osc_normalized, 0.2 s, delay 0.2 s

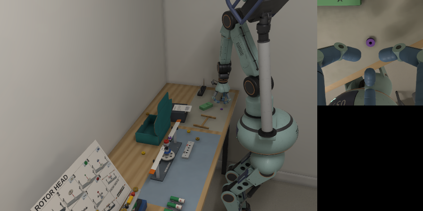R 194 -227 55, 0 0 -100, -90 -44 0, 30, tips 0 -23 133, 19 11 133, -20 11 132. Base. Camera -67 1576 1040, 32 -81 -48, -94 -34 -6

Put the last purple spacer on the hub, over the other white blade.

[0.001, -0.005, -0.125, 0.000, 0.000, 0.000, 0.58, 0.000, 0.000, 0.000, 0.000, 0.000, 0.000, 0.000, 0.000, 0.000, 0.000, 0.000, 0.000]
